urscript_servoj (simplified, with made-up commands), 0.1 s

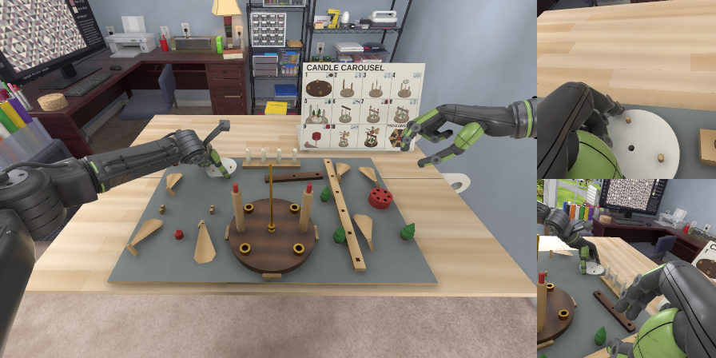R joints 68 74 -48 93 -50 66 159, 471 -285 239, -3 55 -84, 72 59 37, 27, tips 15 26 124, 24 68 125, 7 68 126, -10 40 66, -22 39 59. L joints 84 30 -97 69 52 -49 96, 699 157 25, 22 -37 -90, -87 -50 -1, 65, tips 15 8 124, 16 -100 125, 6 -44 68, -10 -40 60, -21 -40 54. Torso joints 422. Base. Head 0 42. Camera 106 -2 499, 74 0 -67, 0 -100 0
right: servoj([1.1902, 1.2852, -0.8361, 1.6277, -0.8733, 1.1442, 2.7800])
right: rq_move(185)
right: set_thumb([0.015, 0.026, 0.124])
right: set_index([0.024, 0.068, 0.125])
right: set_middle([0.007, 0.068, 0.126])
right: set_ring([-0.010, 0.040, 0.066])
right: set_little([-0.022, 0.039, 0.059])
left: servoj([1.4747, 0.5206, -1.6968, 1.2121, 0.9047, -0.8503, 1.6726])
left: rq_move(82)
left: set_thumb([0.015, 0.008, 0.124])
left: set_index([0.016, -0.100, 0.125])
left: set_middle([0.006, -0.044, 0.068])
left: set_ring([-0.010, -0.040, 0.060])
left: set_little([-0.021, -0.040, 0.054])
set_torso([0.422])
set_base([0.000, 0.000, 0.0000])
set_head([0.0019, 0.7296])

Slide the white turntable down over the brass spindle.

right: rq_move(186)
right: set_index([0.024, 0.067, 0.125])
right: set_ring([-0.010, 0.040, 0.065])
right: set_little([-0.021, 0.039, 0.059])
left: servoj([1.4820, 0.5191, -1.7058, 1.2099, 0.9159, -0.8489, 1.6705])
left: rq_move(121)
left: set_thumb([0.016, -0.017, 0.126])
left: set_index([0.016, -0.081, 0.129])
left: set_middle([0.006, -0.044, 0.065])
left: set_ring([-0.010, -0.041, 0.059])
left: set_little([-0.021, -0.040, 0.053])
set_base([0.000, 0.000, 0.0002])
